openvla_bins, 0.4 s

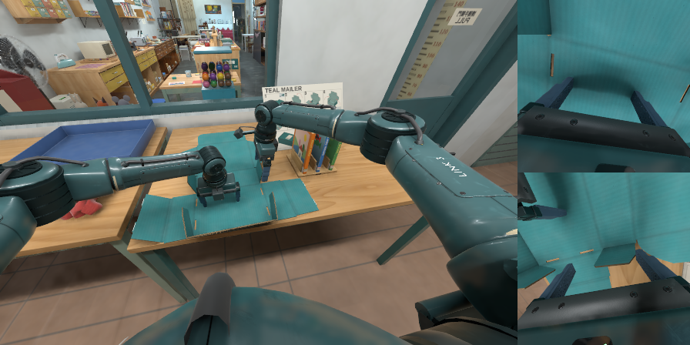R 9 -21 642, -9 73 68, -20 -68 71, 110. L -133 99 615, -4 63 78, 98 -14 16, 105. Base. Head -11 41. Camera 496, 0 -75 -66

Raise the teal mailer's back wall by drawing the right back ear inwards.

137 140 87 85 134 120 254 128 128 128 128 128 128 244 128 128 128 128 128
